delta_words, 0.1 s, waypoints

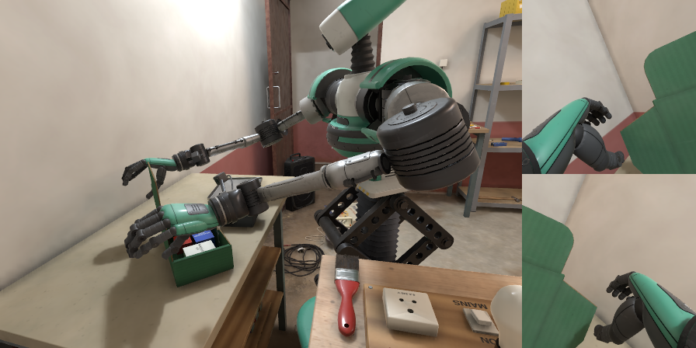R -398 289 817, -54 71 -45, -74 -66 -14, 62, tips 15 8 124, 21 86 125, 4 85 125, -13 87 122, -27 85 110. L -231 291 473, -69 71 -14, 56 65 51, 62, tips 15 -8 124, 21 -85 125, 3 -85 125, -12 -86 121, -28 -88 109. Base. Camera 456, -2 31 95, 100 6 0

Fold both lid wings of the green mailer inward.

R down 1 tipaway 0t500500500i500499500m500501500r500499500l499504499 L down 1 tipright 1t500500500i500500500m500500500r500501500 B500500500
